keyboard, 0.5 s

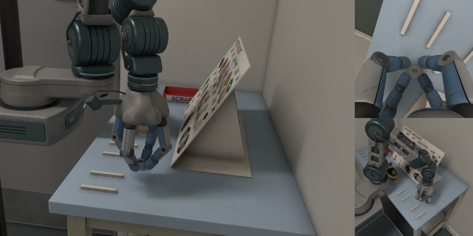R -51 371 679, 1 100 0, 39 0 92, 26, tips 0 -22 157, 24 0 157, 0 24 157, -22 0 157. Base. Camera 430, 3 37 93, 100 -7 0

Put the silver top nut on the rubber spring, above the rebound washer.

> r43 w104 q15 x15
